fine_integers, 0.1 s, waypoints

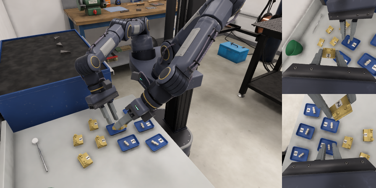R 444 377 60, -18 44 -88, 93 38 0, 20. L 435 470 118, 66 -25 -71, -71 -54 -46, 40. Camera 566 900 565, -34 -73 -59, -91 42 0
44390,37690,6005,-15090,-22487,-3763,1989,43544,47014,11796,-23982,14318,-11305,4019

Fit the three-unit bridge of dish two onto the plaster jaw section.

44379,37720,6020,-15087,-22491,-3764,1989,41087,45537,12592,-22222,18634,-10064,73
